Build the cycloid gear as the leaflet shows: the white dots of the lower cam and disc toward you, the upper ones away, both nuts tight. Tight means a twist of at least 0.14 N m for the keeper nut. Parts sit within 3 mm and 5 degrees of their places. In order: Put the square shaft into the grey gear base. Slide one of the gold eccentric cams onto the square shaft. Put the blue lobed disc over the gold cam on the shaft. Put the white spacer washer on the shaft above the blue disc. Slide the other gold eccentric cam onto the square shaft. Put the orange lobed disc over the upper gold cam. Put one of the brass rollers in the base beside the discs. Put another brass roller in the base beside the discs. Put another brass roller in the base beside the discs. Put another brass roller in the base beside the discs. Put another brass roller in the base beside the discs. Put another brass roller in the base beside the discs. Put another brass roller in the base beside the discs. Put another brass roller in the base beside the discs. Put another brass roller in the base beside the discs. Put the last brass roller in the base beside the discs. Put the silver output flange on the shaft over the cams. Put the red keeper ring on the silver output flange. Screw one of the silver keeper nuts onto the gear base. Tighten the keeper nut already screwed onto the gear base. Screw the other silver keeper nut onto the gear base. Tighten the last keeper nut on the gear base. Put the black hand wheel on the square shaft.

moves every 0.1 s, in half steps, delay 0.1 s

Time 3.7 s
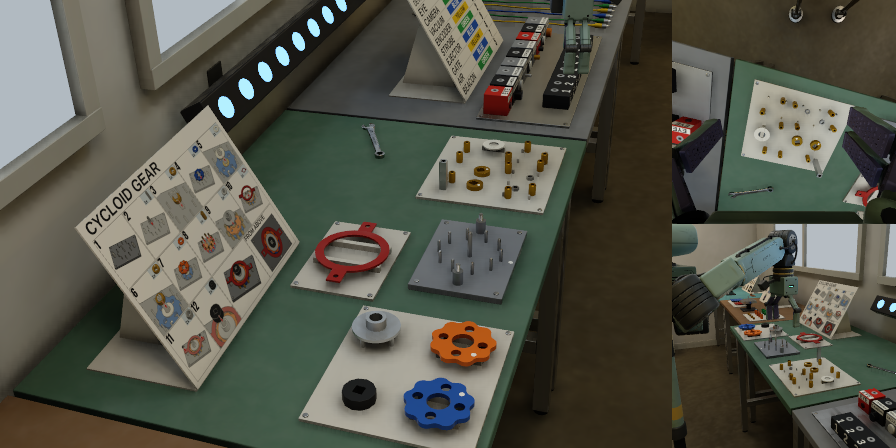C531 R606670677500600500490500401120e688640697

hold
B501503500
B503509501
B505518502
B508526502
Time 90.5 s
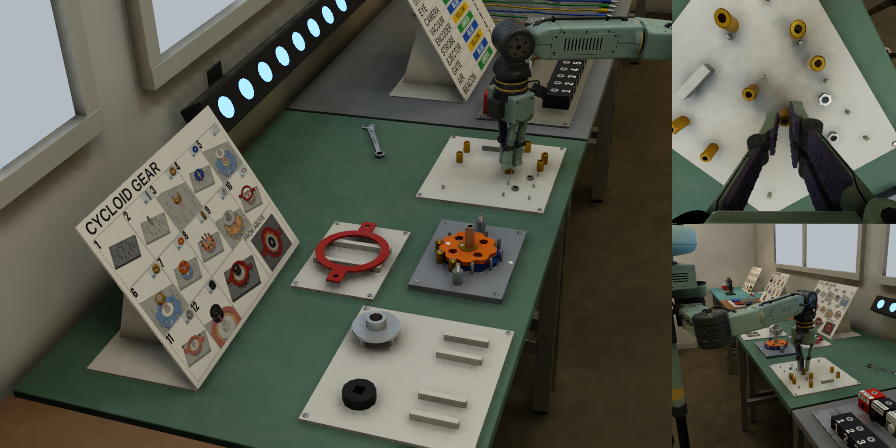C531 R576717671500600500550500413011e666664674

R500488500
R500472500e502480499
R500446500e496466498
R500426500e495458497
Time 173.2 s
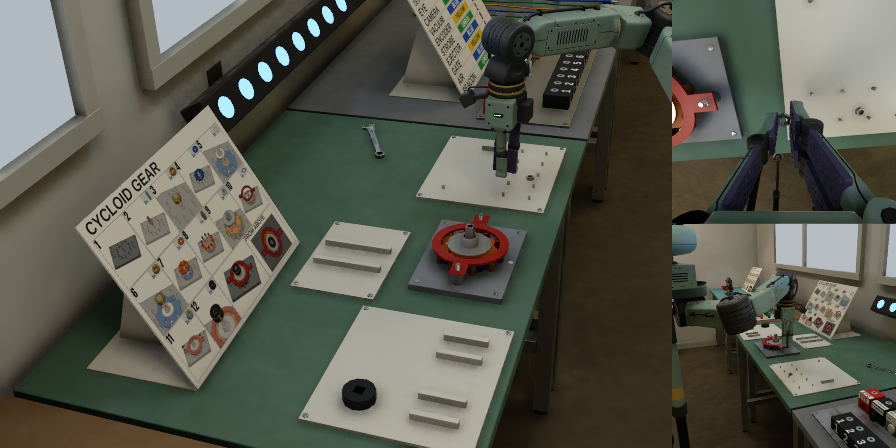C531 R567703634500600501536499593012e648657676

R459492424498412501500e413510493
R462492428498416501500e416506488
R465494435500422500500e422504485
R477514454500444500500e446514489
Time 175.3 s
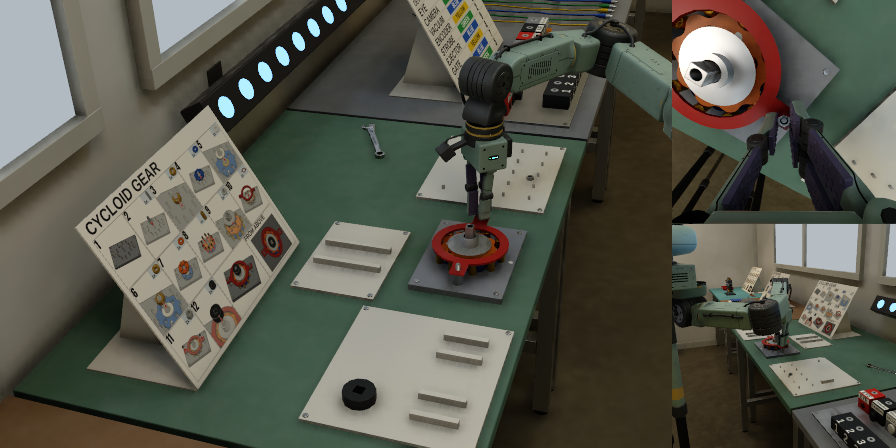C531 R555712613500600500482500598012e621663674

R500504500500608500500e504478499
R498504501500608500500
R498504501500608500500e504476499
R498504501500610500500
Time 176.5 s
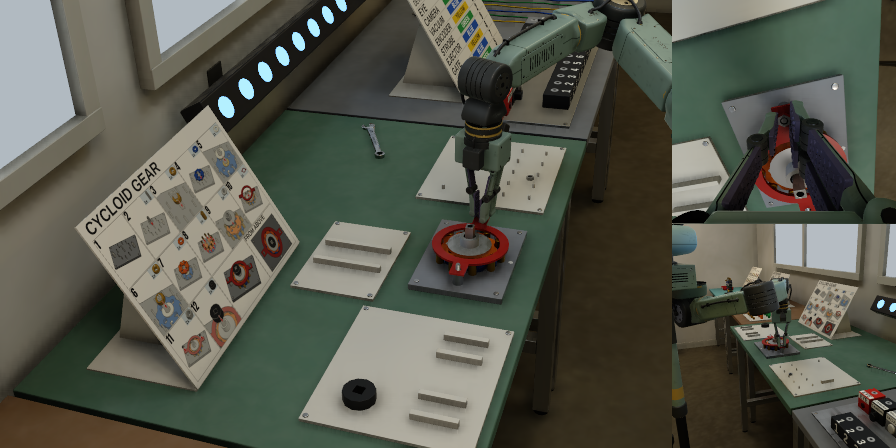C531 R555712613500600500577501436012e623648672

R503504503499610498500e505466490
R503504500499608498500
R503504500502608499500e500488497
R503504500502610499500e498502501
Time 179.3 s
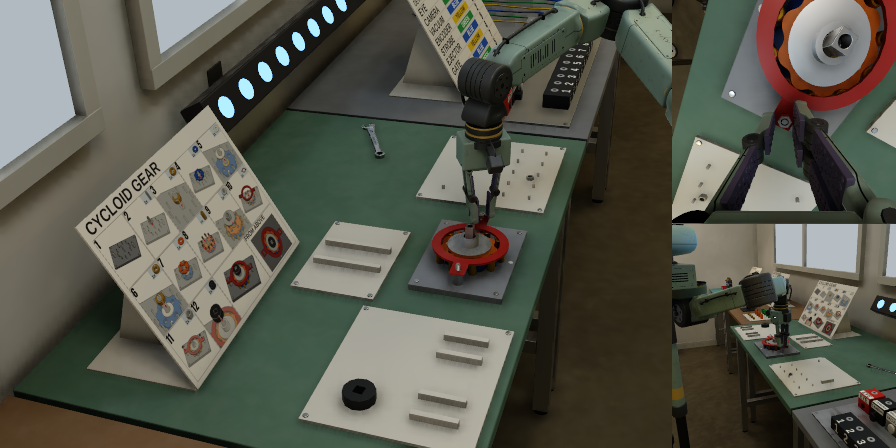C531 R555712613500600500403500476019e624644672

R500500500500392500500e497528505
R500502500500394500500
R500500500502394499500e491524502
R499500498502394499500
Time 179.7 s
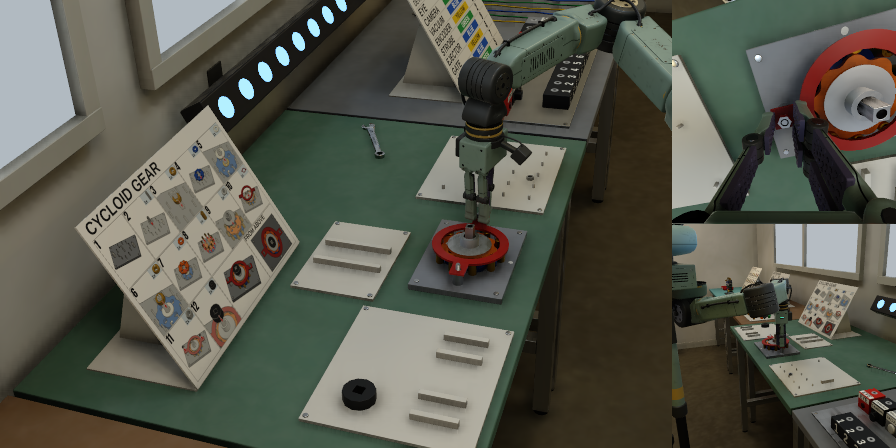C531 R555712614500600500452500412019e624651673

R500500500500394500500e497522503
R500502500500394500500
R501500502500392500500e496522501
R500500500500392500500
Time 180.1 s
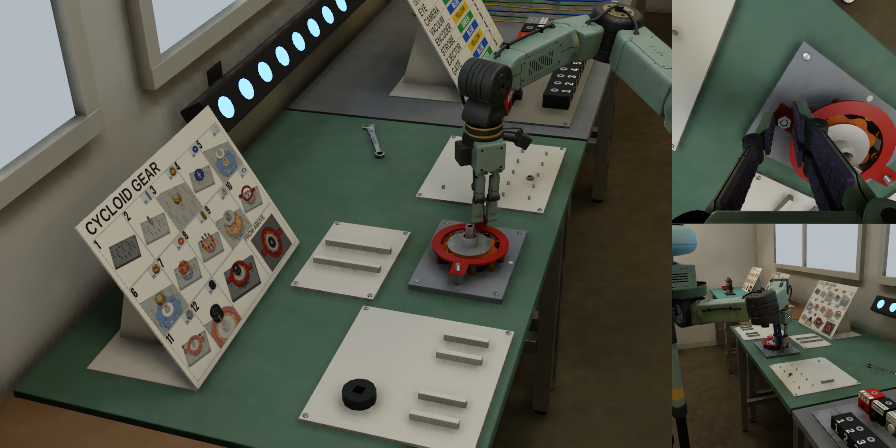C531 R555712614500600500530500405019e622656674

R500500500500392500500e496522501
R499502498500392500500
R500500500502394499500e496514501
R500500500502392499500
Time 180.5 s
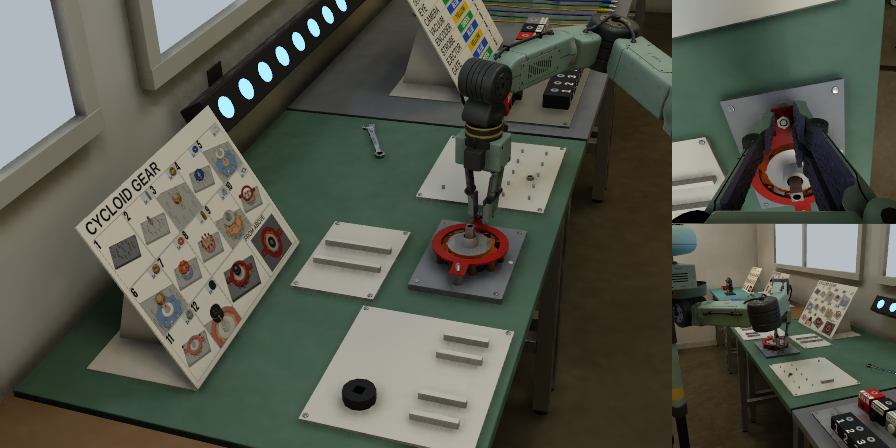C531 R555712613500600500590500457019e622662674

R500500500500394500500
R500500500500394500500e498520501
R500500500500390500500e501504502
R500500500500392500500e506474500
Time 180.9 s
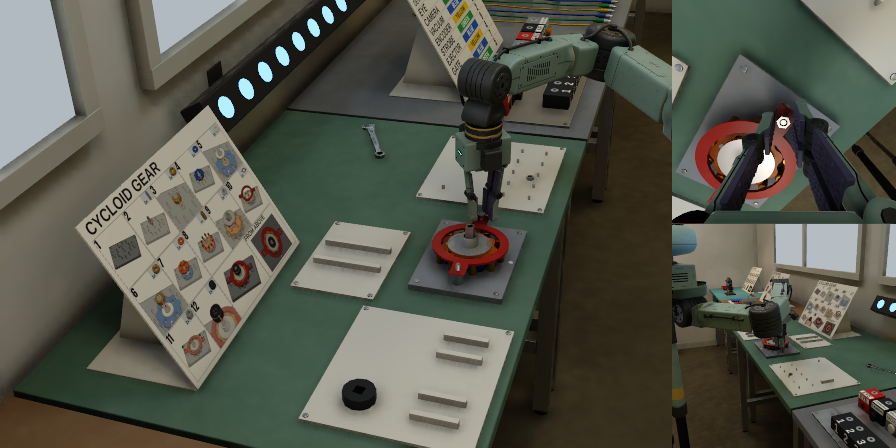C531 R555712614500600500593500536019e621666674

R500500500500392500500
R500500500500396500500e500504500
R500500500500396500500
R500500500500416500500
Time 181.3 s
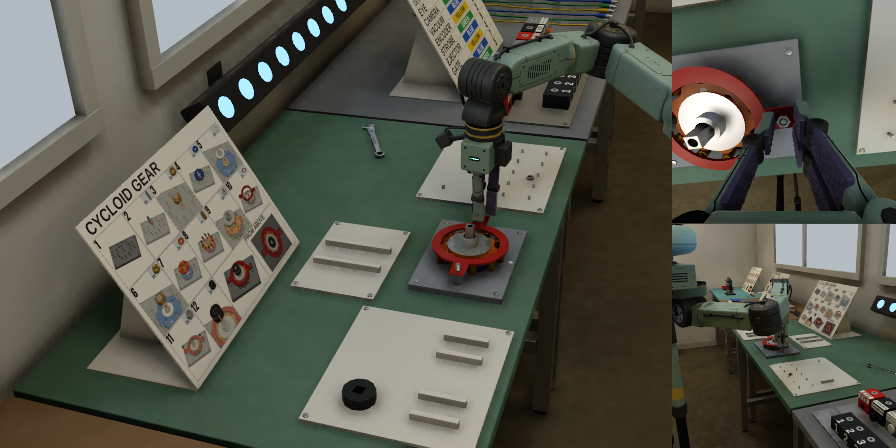C531 R555712613500600500537500593019e621664674

R500500500500440500500e496508498
R500500500500468500500
hold
hold
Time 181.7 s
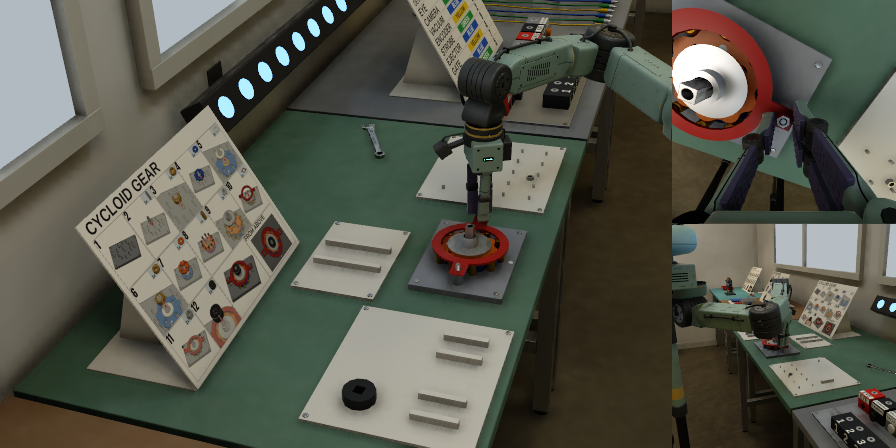C531 R555712614500600500491500600019e620666674

R500500500500500500489
hold
hold
hold
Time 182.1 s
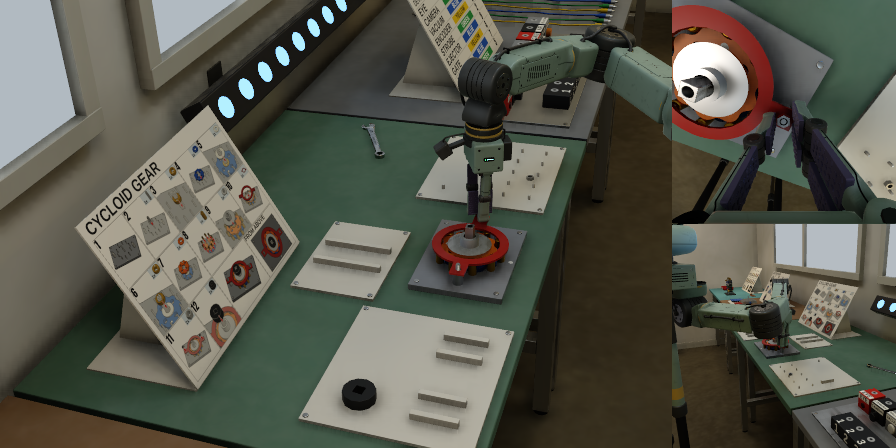C531 R555712614500600500490500600015e621666674

hold
hold
R500500500500504500495
R500500500500524500504
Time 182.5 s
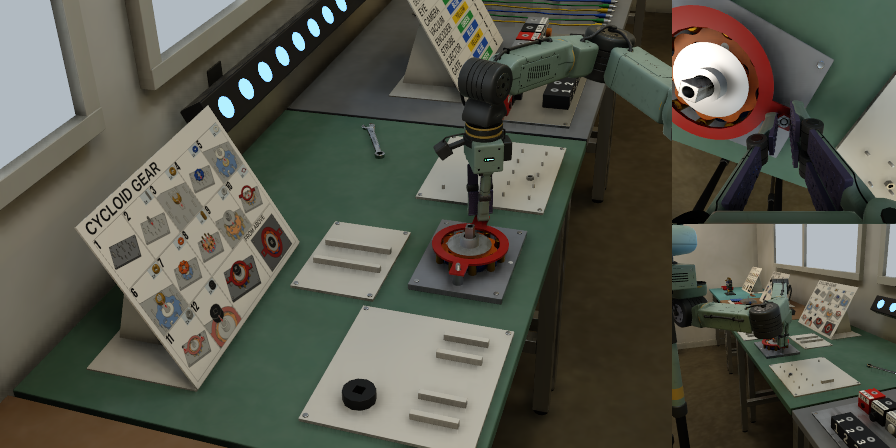C531 R555712613500600500490500600012e621666674

R500500500500548500500
R500500500500576500500e503486500
R500500500500598500500
R500500500500608500500e502480499
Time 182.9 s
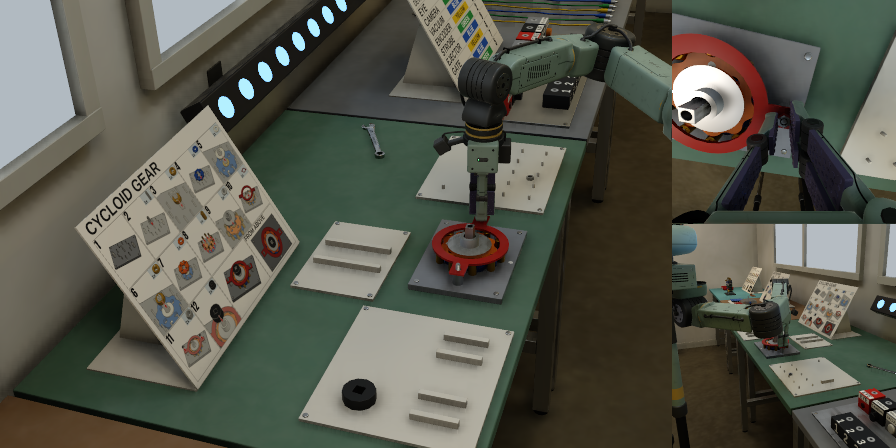C531 R555712613500600500525500597012e621665674

R498500501500608500500e506474500
R500500500500608500500
R501500502500610500500e503478497
R501500502500608500500
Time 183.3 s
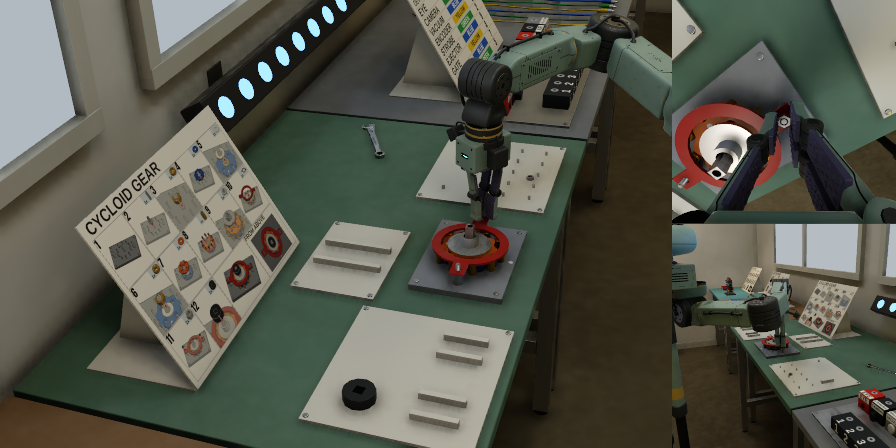C531 R555712613500600500588500548012e622660674

R501500502502608499500e504474499
R501500502502610499500
R501500502500608500500e505474496
R501500502500610500500
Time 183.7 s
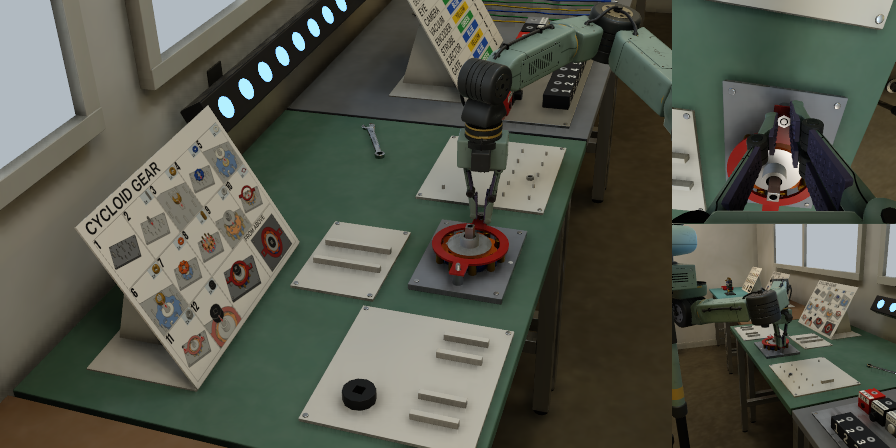C531 R555712613500600500595500468012e622655673

R501500502500608500500e505474496
R501500502500610500500
R501500502500608500500e502470493
R503500500499608498500
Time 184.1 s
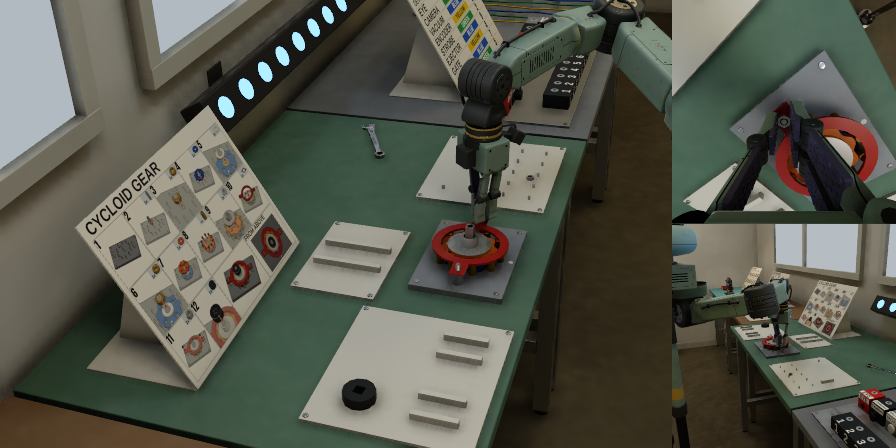C531 R555712613499600500540500408012e623650673

R503500500499610498500e503466492
R503500500500610500500
R503500500502610499500e502466490
R503500500499610498500
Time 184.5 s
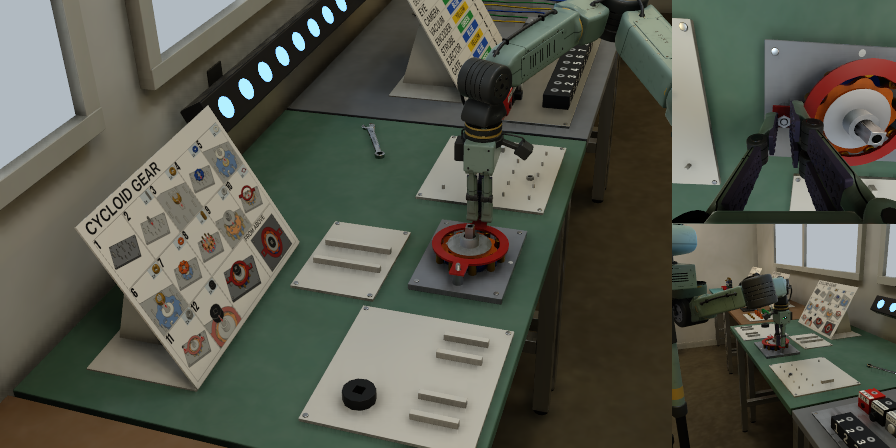C531 R555712613499600500460500408012e624643671

R502500499500608500500e500500500
R502500499500610500500
R502500499500608500500e498504501
R502500499500610500500e500506503
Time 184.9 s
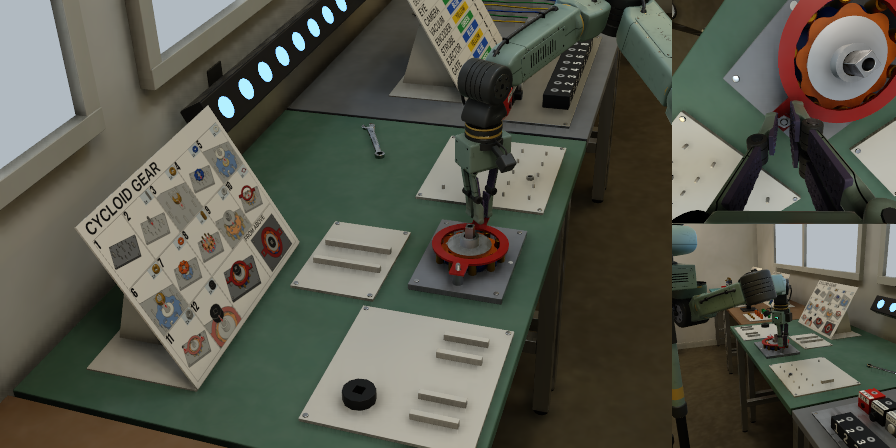C531 R555712614500600500406500467012e624640670

R502500499500604500500
R502500499500584500500
R500500500500562500500
R500500500500534500500
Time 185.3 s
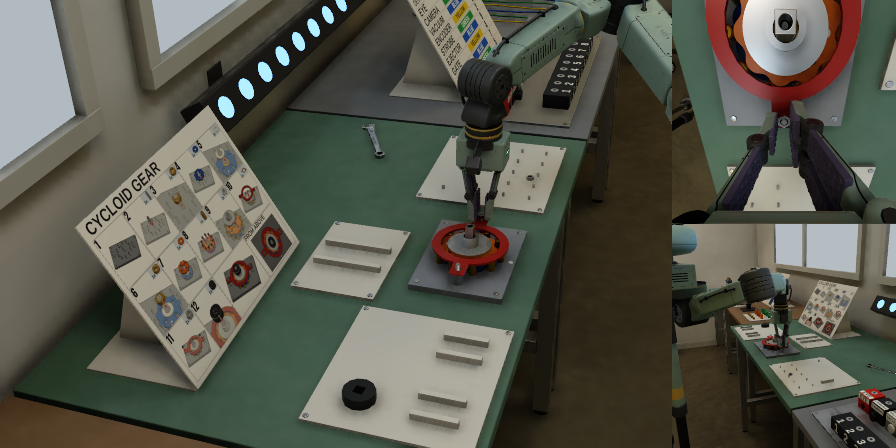C531 R555713614500600501409500541012e624639670

hold
hold
R500500500500500500514
R500500500500500500507
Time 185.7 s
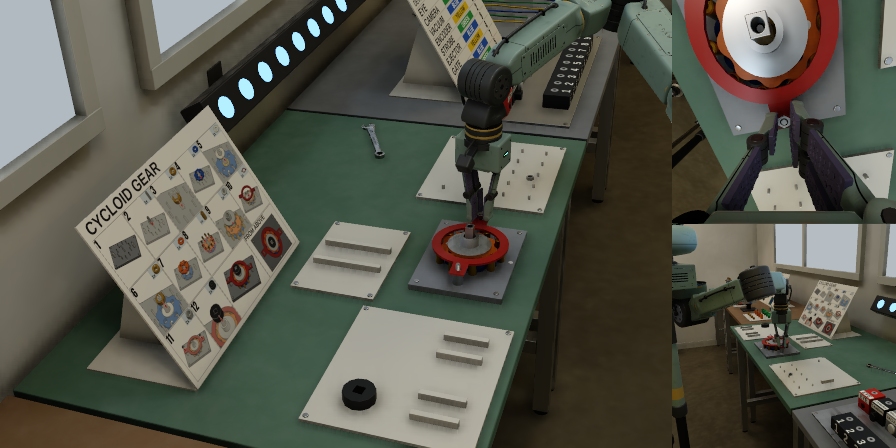C531 R555713614500600501416500554012e624638670

hold
hold
R500500500500496500500
R500500500500478500500
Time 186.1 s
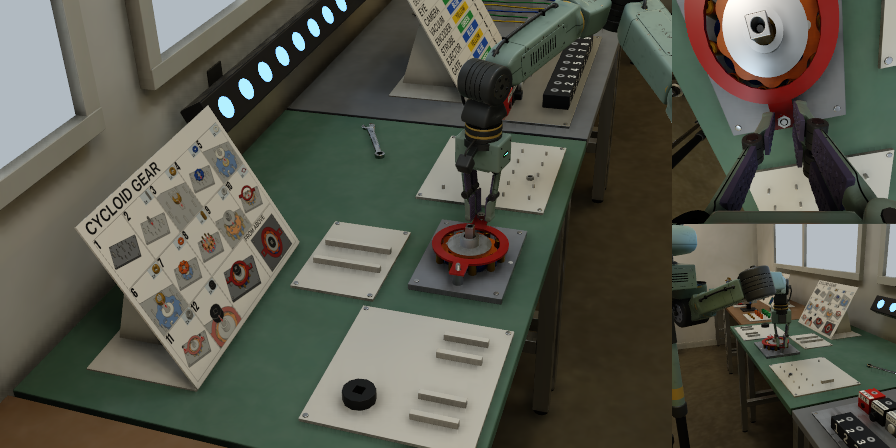C531 R555713614500600501416500554020e624638670

R500500500500454500500e501512504
R500500500499426498500
R500500500499404498500e497528508
R500500500500396500500
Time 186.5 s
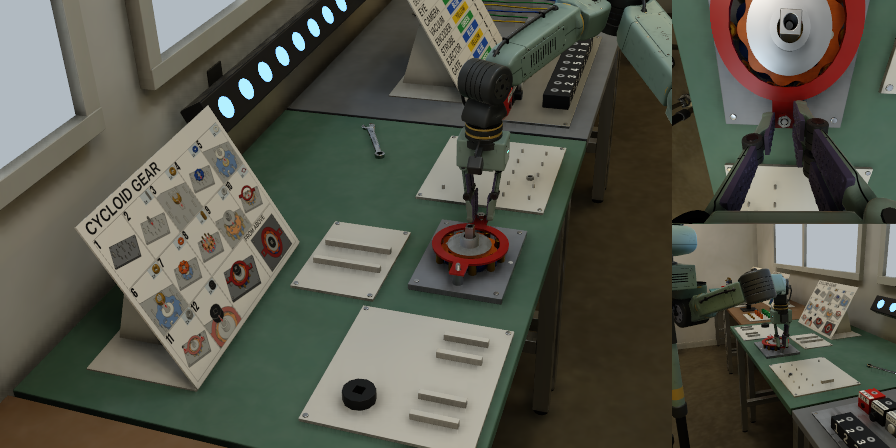C531 R555712613500600500403500523019e624641671

R500500500500392500500e497530508
R500502500500392500500
R500502500500394500500e495526504
R499500498500396500500
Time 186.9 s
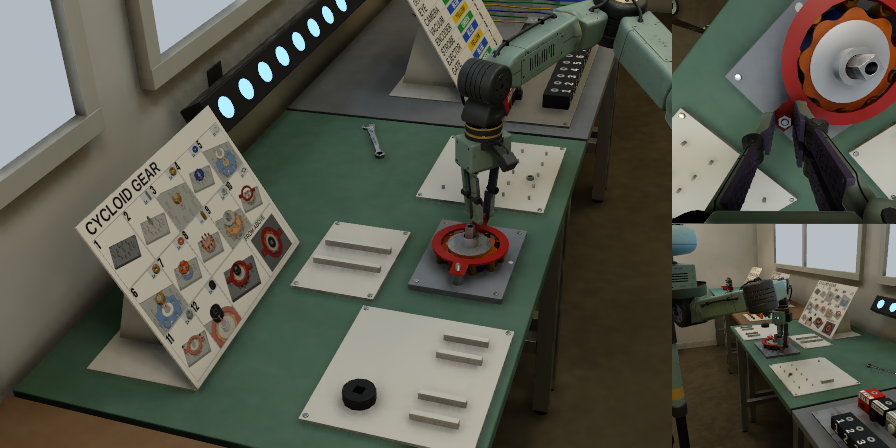C531 R555713614500600500416500445019e624648673

R500498500500392500500
R500500500500394500500e494524502
R500502500502394499500
R500500500500396500500e496518501
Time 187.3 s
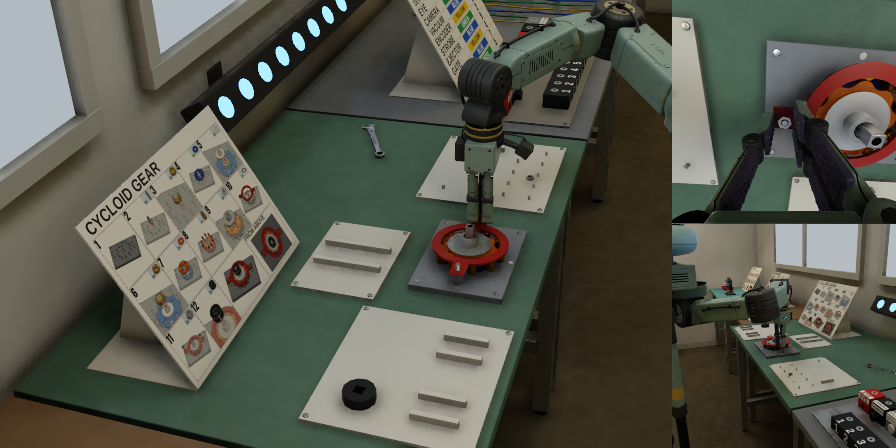C531 R555712614500600500482500402019e623654673

R500500500500392500500
R500500500500392500500
R500500500500394500500e496522501
R500500500500394500500
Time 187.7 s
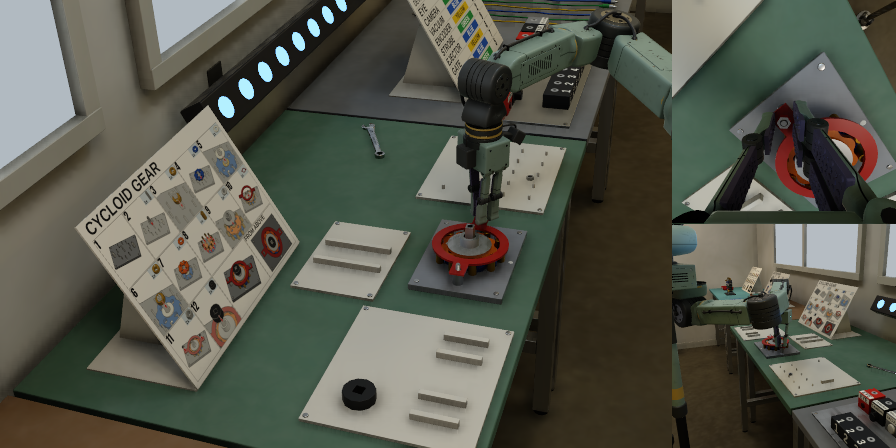C531 R555712613500600500558500419019e622659674

R500500500500394500500e498514501
R500502500500392500500
R500500500502394499500
R500500500500396500500e497514500
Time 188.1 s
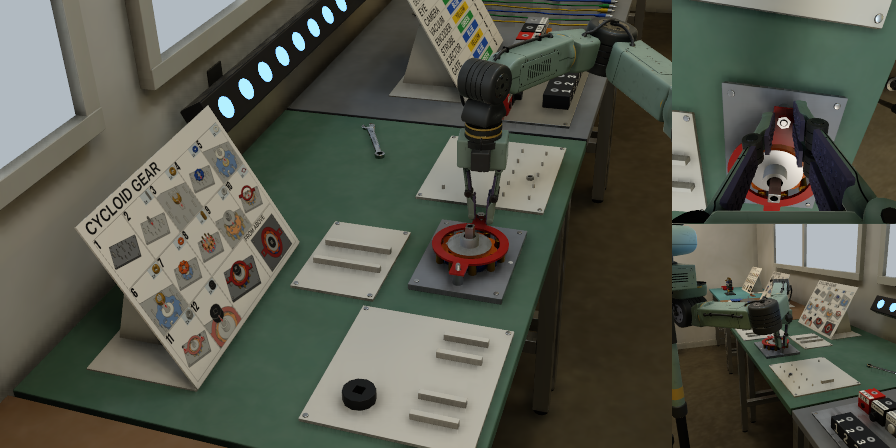C531 R555713614500600500599500487019e621664674

R500500500500394500500
R500500500500394500500e503482500
R499500498500396500500e503476500
R500500500500392500500e500496500
